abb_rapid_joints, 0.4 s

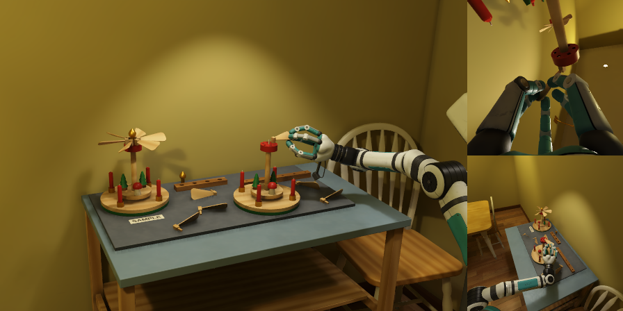R joints -9 41 65 -68 -71 53, 781 335 224, 27 93 25, -30 -17 94, 21, tips 0 -13 145, 19 -6 146, 12 17 146, -13 19 146, -17 -5 147. Torso joints 310. Base. Camera -911 898 772, 92 -20 -33, -20 -98 2
MoveAbsJ [-8.8,41.0,65.2,-67.9,-71.5,53.1], vmax, fine, tool0;
g_MoveTo 21.4;
Set_thumb [0.0,-12.7,145.4];
Set_index [19.2,-6.1,146.3];
Set_middle [12.0,16.9,145.8];
Set_ring [-12.8,18.7,145.6];
Set_little [-17.3,-5.1,146.7];
Set_torso [310.1];
Set_base [0.0,0.0,0.0];

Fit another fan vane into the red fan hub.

MoveAbsJ [-8.0,40.0,67.5,-67.4,-72.2,52.0], vmax, fine, tool0;
g_MoveTo 58.3;
Set_thumb [0.0,-34.0,146.5];
Set_index [36.4,-11.9,146.7];
Set_middle [22.0,30.7,146.3];
Set_ring [-24.1,33.2,146.2];
Set_little [-32.5,-10.5,146.6];
Set_base [0.0,0.2,0.0];
